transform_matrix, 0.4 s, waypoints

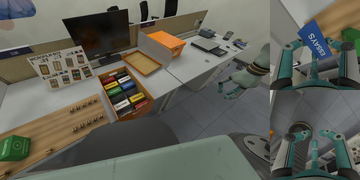R 291 -543 231, -2 1 -100, -86 -50 1, 28, tips 0 -22 147, 19 11 147, -19 11 147. L 309 772 147, 0 0 -100, 37 -93 0, 46, tips 0 39 147, 23 -15 145, -22 -15 145. Base. Head -10 52. Camera 97 -12 624, 60 -11 -79, -17 -98 0
right matrix: 0.502 -0.865 -0.018 0.291 -0.865 -0.502 0.009 -0.543 -0.017 0.012 -1.000 0.231; gripper: 0.028; thumb: 0.000 -0.022 0.147; index: 0.019 0.011 0.147; middle: -0.019 0.011 0.147
left matrix: 0.930 0.368 -0.003 0.309 0.368 -0.930 0.000 0.772 -0.003 -0.001 -1.000 0.147; gripper: 0.046; thumb: 0.000 0.039 0.147; index: 0.023 -0.015 0.145; middle: -0.022 -0.015 0.145
base: 0.000 0.000 0.000
head: -0.174 0.908

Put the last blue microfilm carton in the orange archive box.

right matrix: 0.502 -0.865 -0.019 0.291 -0.865 -0.502 0.011 -0.543 -0.019 0.011 -1.000 0.231; middle: -0.020 0.011 0.147
left matrix: 0.898 0.441 -0.002 0.316 0.441 -0.898 -0.001 0.735 -0.002 0.000 -1.000 0.246; gripper: 0.031; thumb: 0.000 0.021 0.142; index: 0.024 -0.004 0.143; middle: -0.019 -0.001 0.141
